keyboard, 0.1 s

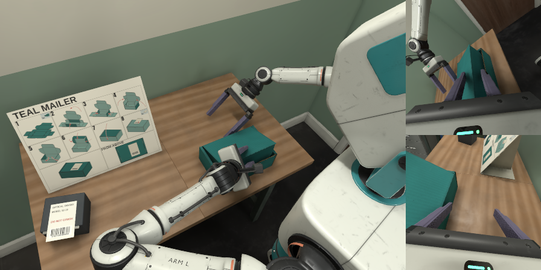R 97 830 724, -62 71 -34, -48 0 88, 128. L 184 766 527, 43 58 69, 39 57 -72, 46. Base. Camera 890, 3 78 63, 100 -4 0

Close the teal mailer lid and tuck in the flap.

L> d3 f1 s4 k3 l1 z14
